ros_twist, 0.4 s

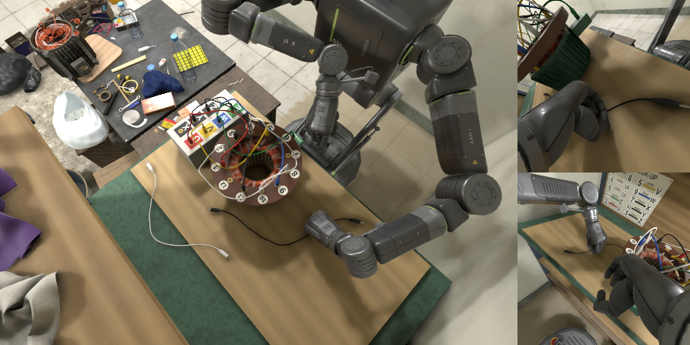R 302 152 154, -12 32 -94, 94 34 0, 14, tips 18 26 107, 17 68 108, 6 43 74, -10 40 66, -22 39 60. L 471 306 12, 0 0 -100, 17 99 0, 0, tips 18 -40 108, 19 -52 109, 6 -43 73, -10 -40 65, -21 -39 59. Base. Camera 687 294 832, -23 -29 -93, -74 67 -2

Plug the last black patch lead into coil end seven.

right_twist: {linear: {x: 0.001, y: 0.000, z: 0.000}, angular: {x: 0.00, y: 0.00, z: 0.00}}
right_gripper: {position: 0.015}
right_thumb: {thumb_x: 0.000, thumb_y: 0.000, thumb_z: 0.000}
right_index: {index_x: 0.000, index_y: 0.000, index_z: 0.000}
right_middle: {middle_x: 0.000, middle_y: 0.000, middle_z: 0.000}
right_ring: {ring_x: 0.000, ring_y: 0.000, ring_z: 0.000}
right_little: {little_x: 0.000, little_y: 0.000, little_z: 0.000}
left_twist: {linear: {x: 0.002, y: 0.001, z: 0.072}, angular: {x: 0.00, y: 0.00, z: 0.00}}
left_gripper: {position: 0.000}
left_thumb: {thumb_x: 0.005, thumb_y: -0.018, thumb_z: -0.015}
left_index: {index_x: 0.005, index_y: 0.018, index_z: -0.015}
left_middle: {middle_x: 0.000, middle_y: 0.000, middle_z: -0.006}
left_ring: {ring_x: 0.000, ring_y: 0.000, ring_z: -0.006}
left_little: {little_x: 0.002, little_y: 0.000, little_z: -0.003}
cmd_vel: {linear: {x: 0.000, y: 0.000}, angular: {z: 0.000}}
